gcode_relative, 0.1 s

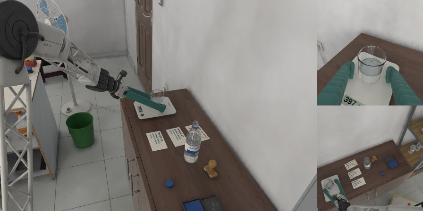R 972 24 51, 71 -32 -63, -41 -91 0, 97. Camera 23 -495 829, 71 37 -59, 48 -88 2

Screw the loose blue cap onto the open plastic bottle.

G91 G1 X0.0 Y0.0 Z0.0 A0.0 B0.0 C0.0 S106.1
